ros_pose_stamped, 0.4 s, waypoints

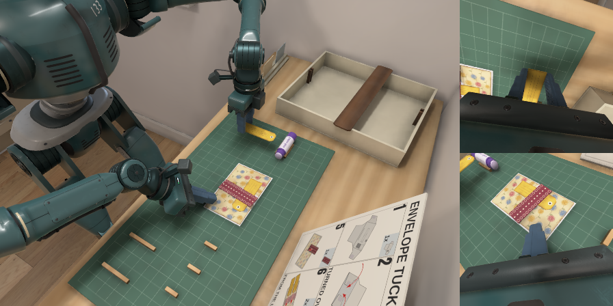R 456 -27 26, 52 56 -65, 75 -66 3, 0. L 415 205 61, 0 1 -100, -3 100 1, 33. Base. Camera 727 -378 665, -36 57 -74, 85 53 0
right_pose: {position: {x: 0.4564, y: -0.0273, z: 0.0262}, orientation: {x: -0.825, y: -0.379, z: -0.389, w: 0.159}}
right_gripper: {position: 0.0000}
left_pose: {position: {x: 0.4148, y: 0.2051, z: 0.0613}, orientation: {x: -0.016, y: 1.000, z: 0.003, w: 0.001}}
left_gripper: {position: 0.0326}
base: {forward: 0.0000, left: 0.0000, turn_left: 0.000}

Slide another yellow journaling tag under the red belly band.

right_pose: {position: {x: 0.4561, y: -0.0278, z: 0.0232}, orientation: {x: -0.826, y: -0.379, z: -0.386, w: 0.158}}
right_gripper: {position: 0.0004}
left_pose: {position: {x: 0.4349, y: 0.1855, z: 0.0641}, orientation: {x: 0.323, y: 0.946, z: 0.005, w: 0.007}}
left_gripper: {position: 0.0309}
base: {forward: -0.0001, left: 0.0000, turn_left: 0.000}
